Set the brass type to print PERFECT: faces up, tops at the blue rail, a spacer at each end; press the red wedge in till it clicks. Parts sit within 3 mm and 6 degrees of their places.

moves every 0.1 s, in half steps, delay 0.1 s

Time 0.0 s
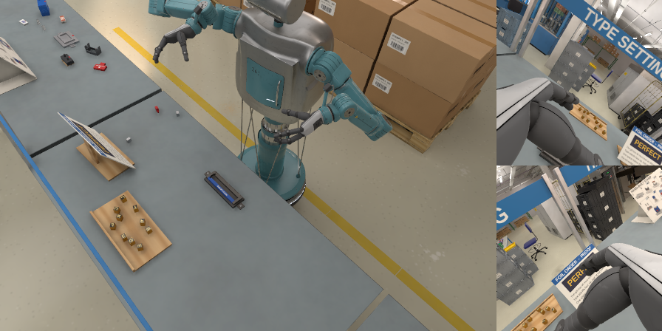C552 R435712531491542410403516517096t515488623i521606624m504606625e414709616 L532730471407524526525493597096t515512623i521394624m504394625e632767506

hold
R500494500 L500494500
R501478503e501498492 L501478503e492490497
R501460503e502490488 L501462503e488478498
R501450503e505480491 L501450503e488466498
R502452501e506474494 L500452500e492460497
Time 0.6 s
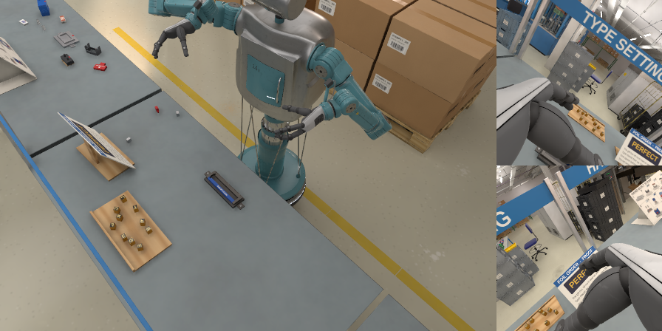C552 R435706532491542410403516517096t515488623i521606624m504606625e414708614 L532724471407524526525493596096t515512623i521394624m504394625e631764505

R499458497e505472497 L499456497e494462500
R497470497e504478499 L499470497e494470506
Re503494499 Le494488506
hold
L499502497
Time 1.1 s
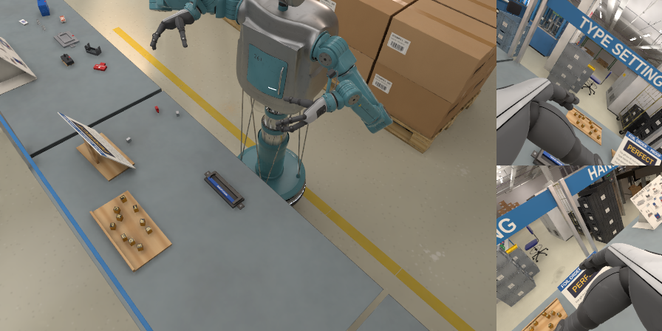C552 R435698531491543410403516517096t515488623i521606624m504606625e415703614 L532716471407525526525492596096t515512623i521394624m504394625e629756506

R501498498
hold
hold
Rm500499500 L500498500
Ri498500500m500488501
Ri496500500m500457488
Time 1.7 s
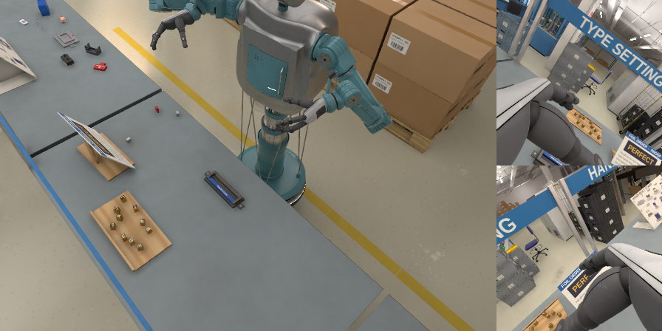C552 R435698531491542410403516517096t515488623i521606624m504606625e415703613 L532716471407525526525492597096t515512623i521394624m504394625e628756506

Ri495500500m501442464
Rm502454454
Ri498500500m502478464
hold
Rm500498493
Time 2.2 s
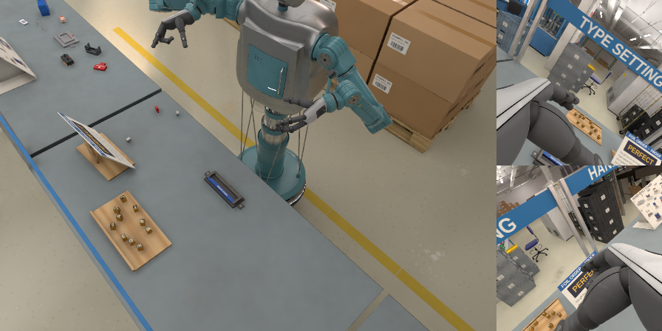C552 R435698531491542410403516517072t515488623i516604624m506545583e415703613 L532716471407525526525493597096t515512623i521394624m504394625e628756506

Rm500500495
R498502499t500505501i499495501
R494506498504496499500t500510501i499489501m500500498
R485520495513490498500t500512501i500489501e497496528
R472542491526482498500t500513500i500488500e494502542
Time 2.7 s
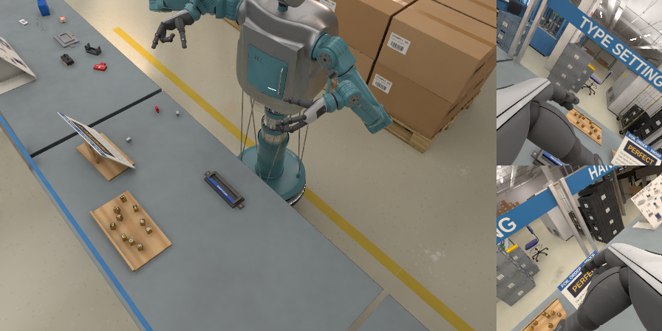C552 R434698531492544410403516516064t515492624i515600625m506544574e415703614 L532716471407525526525492597096t515512623i521394624m504394625e628756506

R460560489536474499500t500512500i500487500e496510543
R450576486546468501500t500513500i500487500
R445582482550466502500t500514500i500487500
R446586480551464506500t500513500i500488500
R448588479551464511500t500510500i500489500
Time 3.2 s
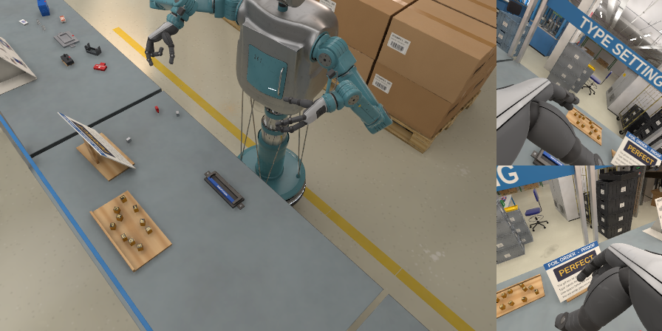C552 R424716528511571431401514498035t515512624i515580625m506544574e414706622 L532716471407525526525493597096t515512623i521394624m504394625e628756506

R448588479551464513500t500508500i500495500
R451588477550464514500t500501500i500496500
R451588477549464518500t500502500
R453590478547462522500i500497500
R454590479544462525500t501512497i501488497m500500498
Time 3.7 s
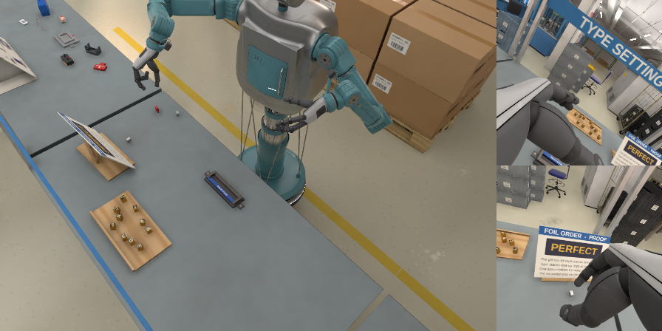C552 R411740524517595475405510471020t515521624i515570625m506544574e415710614 L532716471407525526525493597096t515512623i521394624m504394625e628756506

R454590479544464527500t500501500i500499500m500500501
R456592479543464529500t501509498i501492498m500500499
R456594479540464532500t499496501i499506501m500500501
R458594480537464535500i499504501
R458594480536464537500
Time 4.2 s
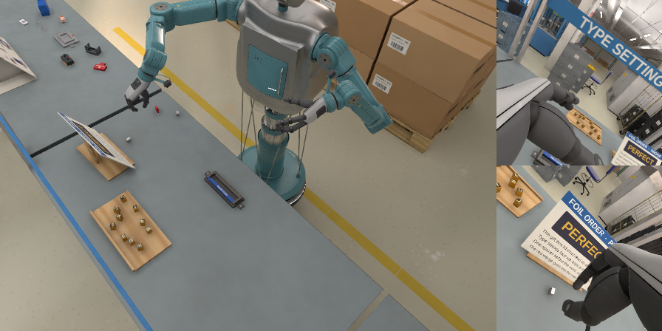C552 R398765520494598518418505443009t516529623i516563624m506543573e418715599 L532716471407525526525492597096t515512623i521394624m504394625e628756506

R460594482535462539500
R463592484531464540500
R467584485523468537500
R474564489518474529500
R485540495511484518500
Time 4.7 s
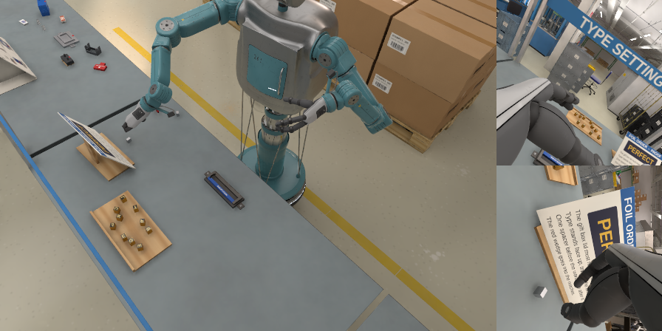C552 R386788516454581537438501421017t515524624i515569626m506543574e424725587 L532716471407525526525492597096t515512623i521394624m504394625e628756506

R493520496503492509500
hold
R500502500500500500500
hold
hold
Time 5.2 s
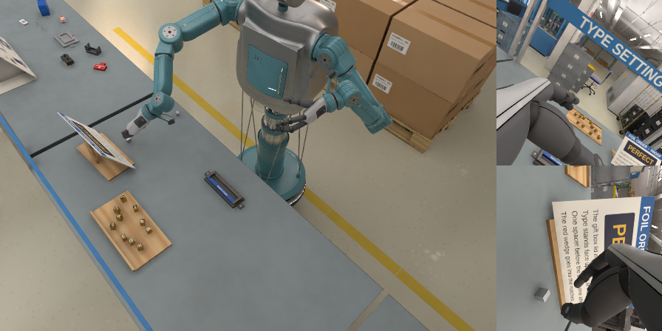C552 R383794515444574537445500417017t515524624i515569626m506543574e426728585 L532716471407525526525493597096t515512623i521394624m504394625e628756506

R495508503
R487520506500502500500
R480542510500504500500
R477556511500504500500
R485548508
R494530504
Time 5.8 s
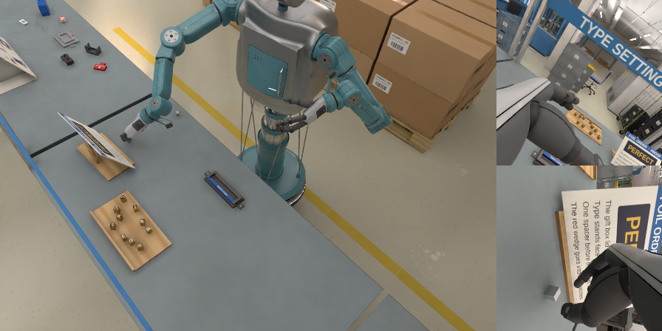C552 R380801517445574539443500418017t515524624i515569626m506543574e428732584 L532716471407525526525492597096t515512623i521394624m504394625e628756506

hold
R500504500
hold
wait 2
R500502500t500505500i500495500
R500504500
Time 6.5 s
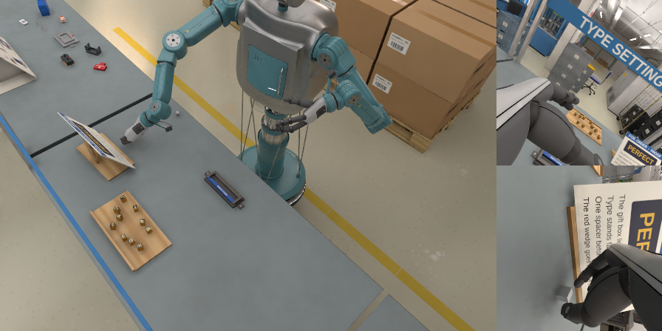C552 R379805518445574538443500418017t515524624i515569626m506543574e429735583 L532716471407525526525493597096t515512623i521394624m504394625e628756506

R500504500i500494500
R500504500t500504500i500494500
Rt500503500i500494500
Rt500503500i501494500
Rt500499500i500497499
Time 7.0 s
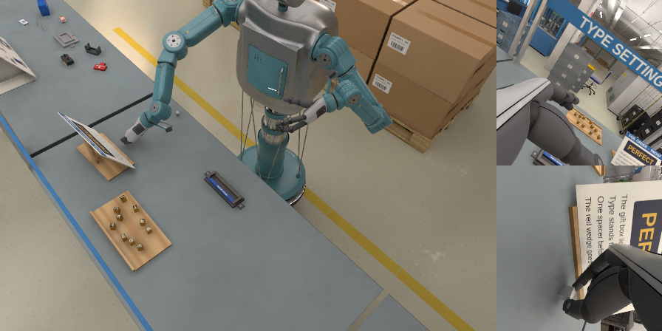C552 R379806518445574538443500418007t515530624i515561626m506543574e430735583 L532716471407525526525493597096t515512623i521394624m504394625e628756506

Rt500504499i501494498m500500499
Rt501507498i501494497m500500497
R500496500t501509498i501494498
R500488500t501508498m500500497
R499470502m500500497
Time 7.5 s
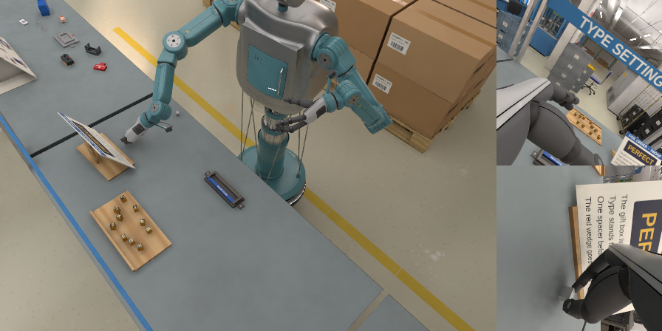C552 R379806518445574538443500418006t515530624i516559625m506544572e430735583 L532716471407525526525492597096t515512623i521394624m504394625e628756506

R499446502m500500497
R498432499
R500438500m500500497
R501456498
R500478500
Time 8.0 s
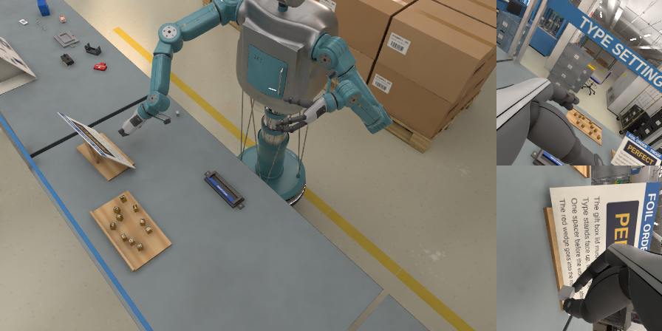C552 R379793518445574538443500418006t515531624i516559625m506544568e425727586 L532716471407524526525493597096t515512623i521394624m504394625e628756506

R500492500m500500497
hold
hold
hold
B501502507
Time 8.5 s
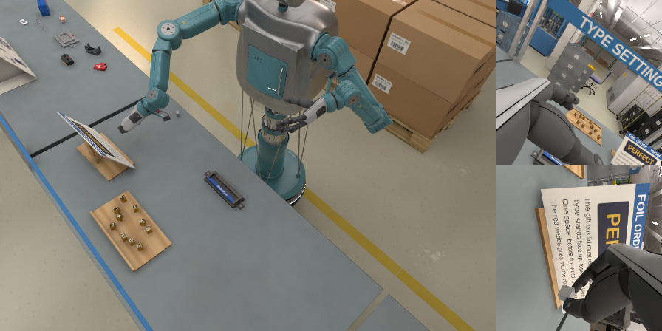C552 R379790518445574538443500418006t515531624i516559625m506544564e425726587 L532716471407524526525492597096t515512623i521394624m504394625e628756506

B502505518
B503509531
B504513542
B505516553
B506519561
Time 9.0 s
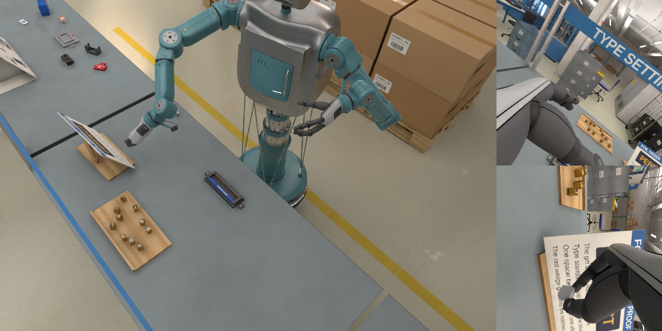C552 R391790496441574532452500412006t515531624i516559625m506544564e428726573 L548716466404525516514493599096t515512623i521394624m504394625e638756510

B506521567
B507522572
B507522574
B506522574
B506521571
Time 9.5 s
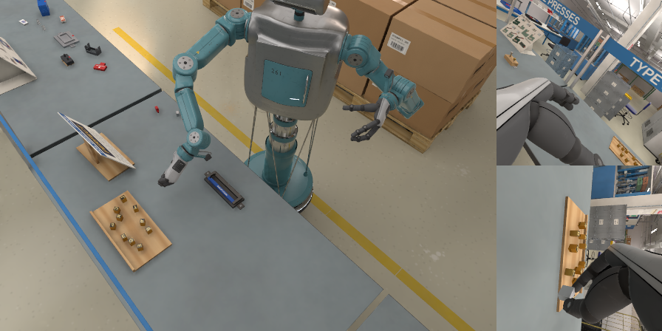C552 R431790449435574516477500403006t515531624i516559625m506544564e445726534 L590716462404524490488492599096t515512623i521394624m504394625e664756528

B506520566
B506518559
R498500499 B505515551
B504512541
B503508529
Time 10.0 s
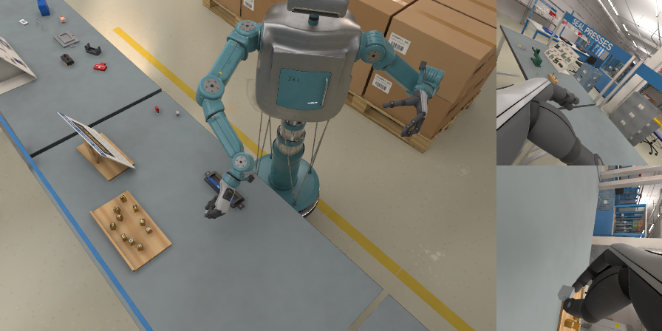C552 R474790418433574500500500400006t515531624i516559625m506544564e470726503 L626716468408524468465492593096t515512623i521394624m504394625e684756550

B501505516
hold
hold
hold
hold
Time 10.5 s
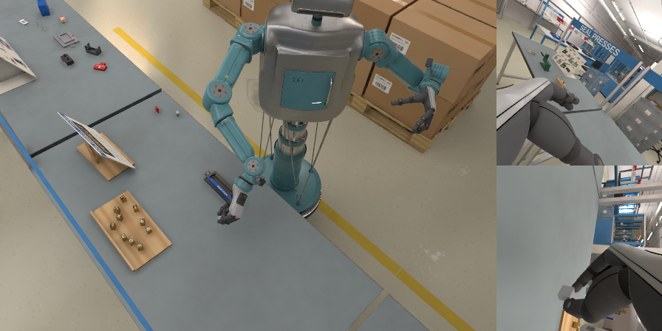C552 R482790414433574497504500400006t515531624i516559625m506544564e477726497 L632716470410524464461493592096t515512623i521394624m504394625e688756556

hold
hold
hold
R501500504500504500500
R504500512500510500500
R514500528500524500500
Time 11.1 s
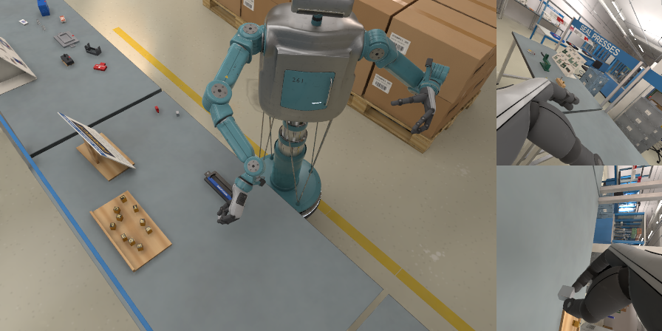C552 R482790415433574499502500400006t515531624i516559625m506544564e477726497 L632716470410525464461493592096t515512623i521394624m504394625e688756556

R520500542500538500500
R525500557500552500500
R526500568500560500500
R527500572502562501500
R525500571502562501500
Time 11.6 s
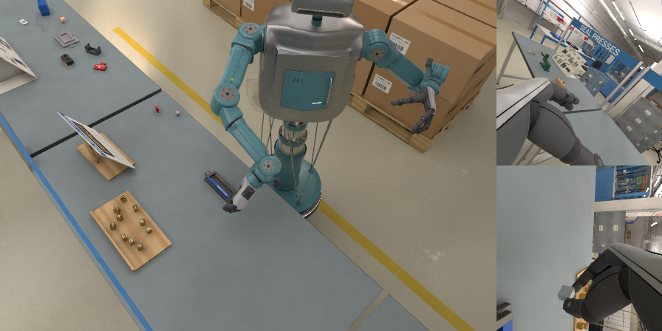C552 R488790430439575525462500408006t515531624i516559625m506544564e484727495 L632716470410525464461492592096t515512623i521394624m504394625e688756556

R523502564502558501500e539504492
R519508557500550500500e532500492
R513524538500536500500e531506496
R508540521500520500500e528518499
R503540509
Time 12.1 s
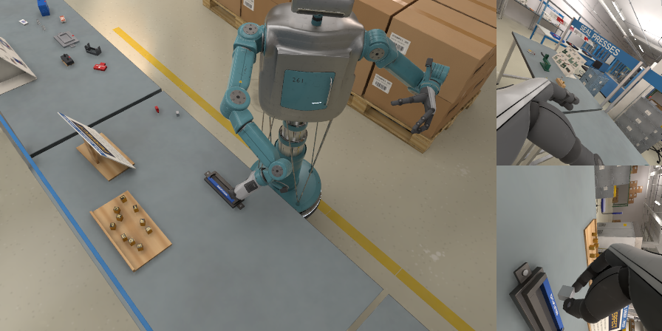C552 R493794445455575549427500432006t515531624i516559625m506544564e493729493 L632716470410525464461493592096t515512623i521394624m504394625e688756556

R501528503
hold
hold
R500500500
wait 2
R501502498502502501500
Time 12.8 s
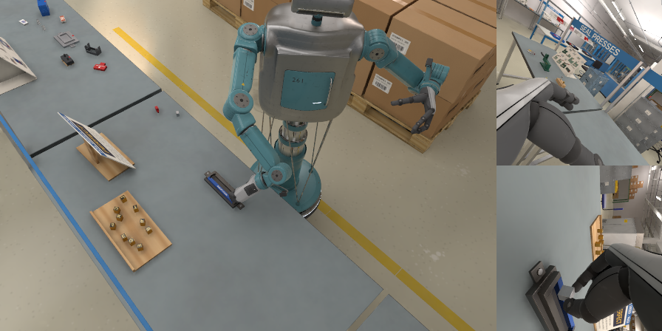C552 R493799445455575549426500433006t515531624i516559625m506544564e495733494 L632716470410525464461493592096t515512623i521394624m504394625e688756556

R503504499504504499500
R504504499504504499500
R503504499
R501504498
R501506498
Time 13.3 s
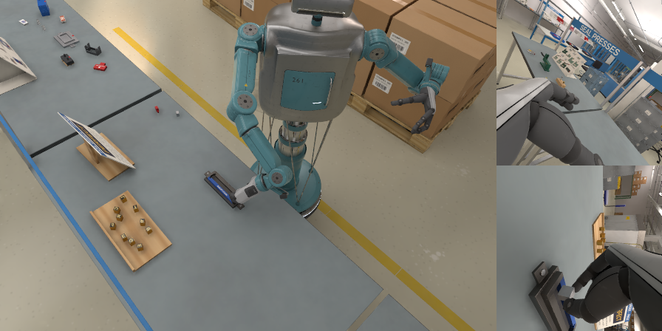C552 R494800445457573552424502435006t515531624i516559625m506544564e498734493 L632716470410525464461492592096t515512623i521394624m504394625e688756556

R501506498
R501506498
R501506498
R503508499
R503510499
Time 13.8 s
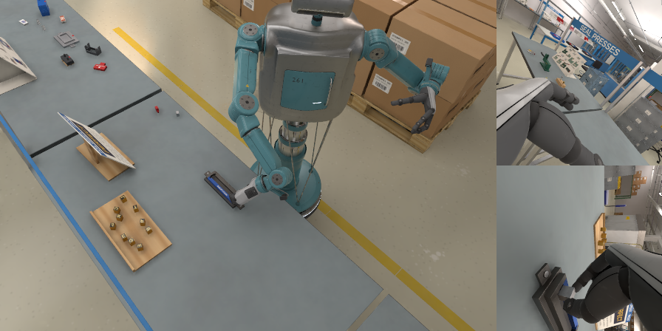C552 R494801445457573552424502435006t515531624i516559625m506544564e500735494 L632716470410525464461493592096t515512623i521394624m504394625e688756556

R503508497
R501506498
hold
R500502500
hold
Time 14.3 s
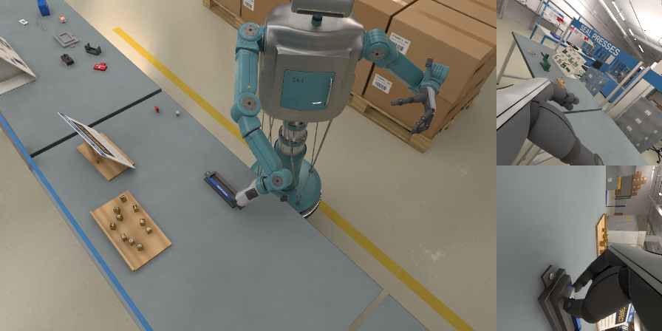C552 R495803444456573552424502435006t515531624i516559625m506544564e502736494 L632716470410525464461493592096t515512623i521394624m504394625e688756556

hold
hold
R500500500498500499500t501503499i500497499
R500500500499500497500t500499500i500499500
R500498500499500497500i500501500
R500498500499500497500t500499500i500502500
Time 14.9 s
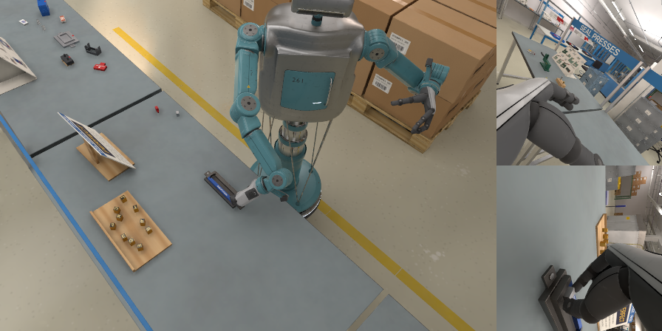C552 R495803444457574552424502435007t515530624i516560625m506544564e501736494 L632716470410525464461493592096t515512623i521394624m504394625e688756556

R500498500498500499500t500498500i500503500
R500496500t500497500i500503500
R500488500501500503500t500494500i500507500m500499503
R498478499503500503500t500497500m500499505
R487460494504496501500i499505500m500500504
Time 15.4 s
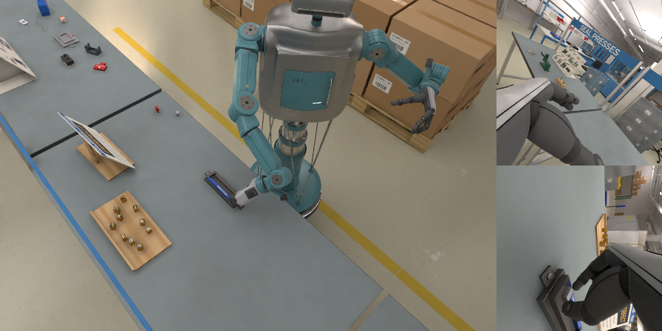C552 R495802444457575551424501435012t515526624i516564626m506544565e500735494 L632716470410525464461492592096t515512623i521394624m504394625e688756556

R468448487502488501500m500500502
R432460477500478500500m500500502
R401482467500466500500m500500502
R377496463500456500500m500500502
R369498463498452499500m500500502
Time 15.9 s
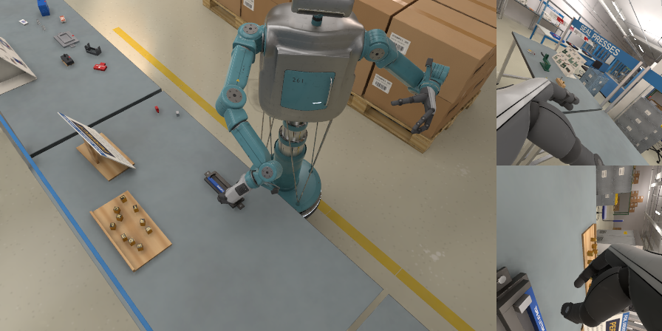C552 R481793439449573545436502424016t515525624i515569626m506543570e486727494 L632716470410524464461493592096t515512623i521394624m504394625e688756556

R367500470498450499500m500500502
R371500476498450499500m500500502
R375500484500450500500m500500502
R379500491500450500500m500500502
R382500499498448499500m500501502
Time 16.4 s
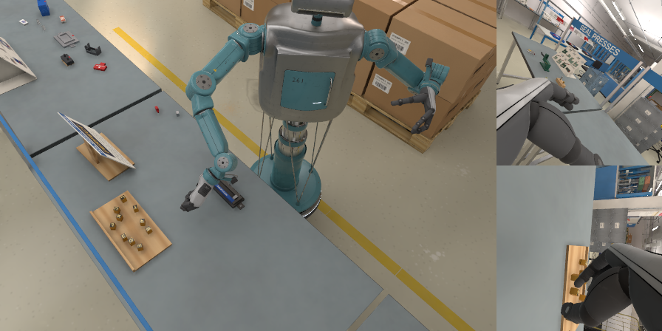C552 R447792431435574518475501403016t515525624i515569626m506543572e460721506 L632716470410524464461493592096t515512623i521394624m504394625e688756556

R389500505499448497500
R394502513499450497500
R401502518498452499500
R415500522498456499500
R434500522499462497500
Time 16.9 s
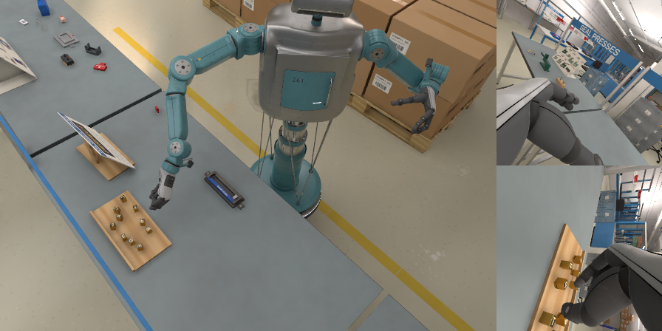C552 R417793431434574487521501402016t515525624i515569626m506543574e443719523 L632716470410524464461493592096t515512623i521394624m504394625e688756556

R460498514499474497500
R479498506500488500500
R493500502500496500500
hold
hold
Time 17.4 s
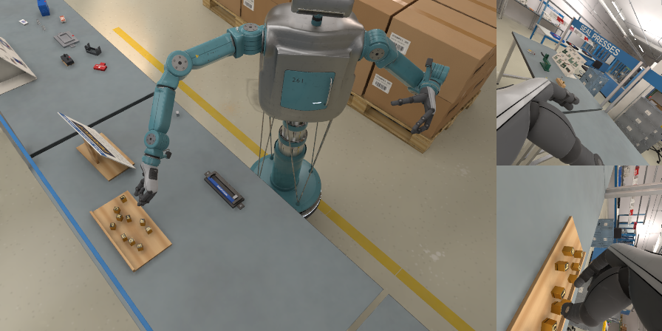C552 R407793434438574474540500408016t515525624i515569626m506543574e441717527 L632716470410524464461492592096t515512623i521394624m504394625e688756556

hold
hold
R503500499
R505500497497502495500
R515500492494506485500
R525498489491510476500
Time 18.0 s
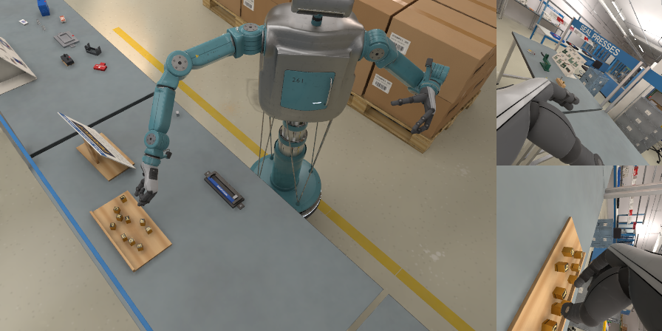C552 R408793434439575473539499408016t515525624i515569626m506543574e441717527 L632716470410525464461493592096t515512623i521394624m504394625e688756556

R535496482487514464500
R546492477484520454500
R556488472481524443500
R563482468478526434500
R570470462475530422500
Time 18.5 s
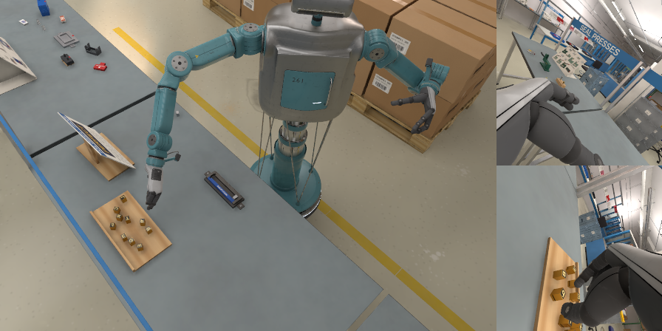C552 R419792429465589471520477405016t515525624i515569626m506543574e441718527 L632716470410525464461493592096t515512623i521394624m504394625e688756556

R571460456475532411500
R575444453471534402500
R571430452472538394500
R562418453471538385500e499520502
R549402453469538376500
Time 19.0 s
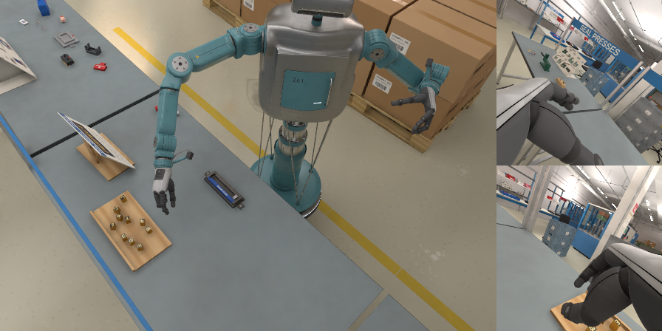C552 R441779417529582451463462415016t515525624i515569626m506543574e442719526 L632716470410525464461492592096t515512623i521394624m504394625e688756556

R533392456471536366500
R515386461471534360500
R495386471469534353500
R473392480468532348500
R451404490468530344500
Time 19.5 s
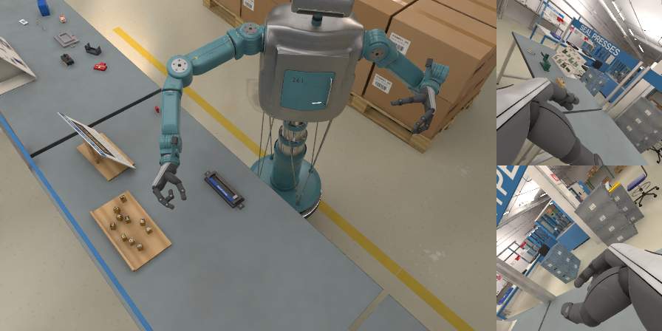C552 R449747405562498421424524440016t515525624i515569626m506543574e442722526 L632716470410525464461492592096t515512623i521394624m504394625e688756556

R435422498464526341500e503508497
R427442505463524338500e503508497
R422464512459522339500e503508497
R424492519459522339500
R433514524456522340500
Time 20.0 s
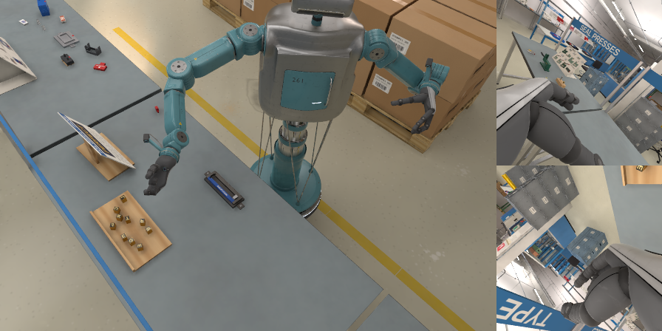C552 R429726405478433429494574433016t515525624i515569626m506543574e443725525 L632716470410525464461492592096t515512623i521394624m504394625e688756556

R446532524455522344500
R463544523456524348500e501510503
R480552521457524351500e499506502
R497554520459526358500e499508504
R513552517461528363500e501510504
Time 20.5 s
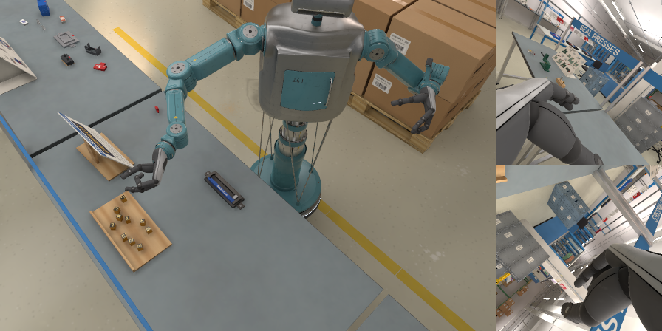C552 R414737412409504458542503409016t515525624i515569626m506543574e443729526 L632716470410525464461493592096t515512623i521394624m504394625e688756556

R527546513463530370500e501510504
R538538513467530377500e501510504
R545530511473530386500e501510504
R547520509476528393500e499508504
R548514508482528401500e499506502
